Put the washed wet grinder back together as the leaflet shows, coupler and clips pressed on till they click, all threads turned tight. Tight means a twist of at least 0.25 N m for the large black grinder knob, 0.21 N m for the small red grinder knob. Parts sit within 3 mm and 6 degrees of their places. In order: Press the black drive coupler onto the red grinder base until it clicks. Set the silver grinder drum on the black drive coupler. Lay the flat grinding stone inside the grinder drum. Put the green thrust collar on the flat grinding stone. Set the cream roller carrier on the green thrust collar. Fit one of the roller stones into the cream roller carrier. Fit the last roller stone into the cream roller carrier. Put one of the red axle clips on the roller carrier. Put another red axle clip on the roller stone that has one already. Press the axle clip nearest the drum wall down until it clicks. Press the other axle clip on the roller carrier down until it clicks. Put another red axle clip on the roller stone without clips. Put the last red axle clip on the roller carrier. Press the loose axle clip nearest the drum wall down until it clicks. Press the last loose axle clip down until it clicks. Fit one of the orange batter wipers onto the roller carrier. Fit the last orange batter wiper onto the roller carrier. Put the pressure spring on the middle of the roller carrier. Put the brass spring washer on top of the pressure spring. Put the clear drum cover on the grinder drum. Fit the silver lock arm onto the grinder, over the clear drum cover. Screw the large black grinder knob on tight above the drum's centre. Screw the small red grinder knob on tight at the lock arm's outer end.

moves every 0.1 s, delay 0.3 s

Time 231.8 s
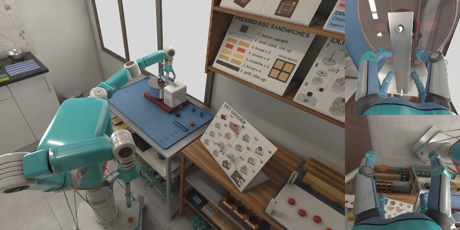C539 R464676364499600501494499600126t500427623i572500623m500572623r428500623e395623340 L488710616491599491506510599063t500538623i538500623m500462623r461500623e431673587

L499467498500501500500
L500461495500503500500e510475485
L500456484500510498500e499468491
L499455472500517497500e487468497
L498472462500523497500e479479507
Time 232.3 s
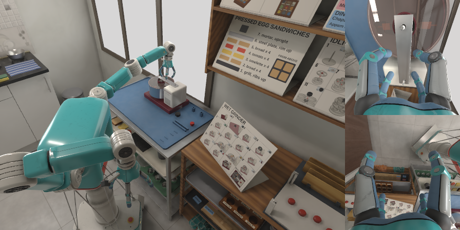C539 R464676364499600501494499600126t500427623i572500623m500572623r428500623e395623340 L488700615491599491507510599063t500538623i538500623m500462623r462500623e434669584

L500489456499526497500
L500501453499529497500
L502508448500533496500
L505510443500538495500
L510506442500543495500
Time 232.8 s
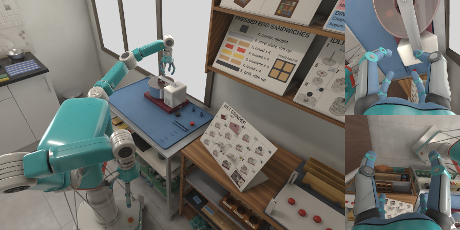C539 R464676364499600501494499600126t500427623i572500623m500572623r428500623e395623340 L489685598493600494544509589062t500538623i538500623m500462623r462500623e427656584

L518498451501544496500
L528487467501541497500
L532491483501535497500
L527517494501526498500
L520543499501517499500
